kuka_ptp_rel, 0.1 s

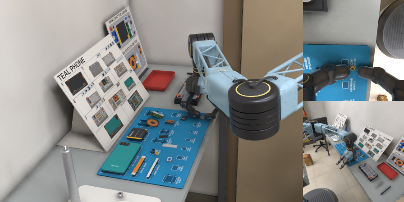R joints -61 94 -87 132 96 90 115, 532 -7 8, 0 0 -100, -100 9 0, 13, tips 0 -19 158, 30 116 164, 0 17 161, -30 124 157. Torso joints 551. Camera 318 1273 759, 27 -85 -46, -96 -27 -7

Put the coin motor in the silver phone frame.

PTP_REL {A1 -0.04, A2 0.01, A3 0.06, A4 0.03, A5 0.05, A6 -0.04, A7 0.00}
GRIP(12.8)
